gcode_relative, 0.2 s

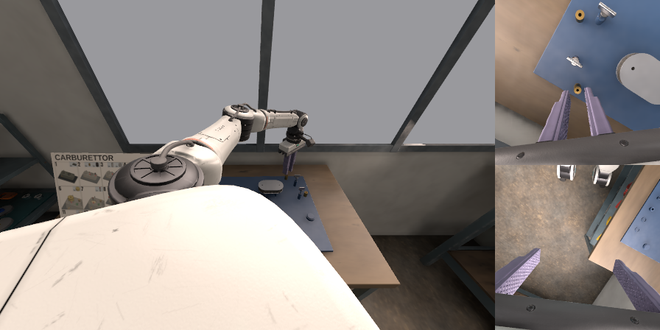R 441 5 423, 0 0 -100, 0 100 0, 128. L 496 599 69, 0 0 -100, -93 -36 0, 25. Base. Head 70 38. Camera 100 81 586, 27 74 -61, 94 -34 0

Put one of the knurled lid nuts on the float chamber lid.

T2 G91 G1 X0.1 Y-0.6 Z-13.1
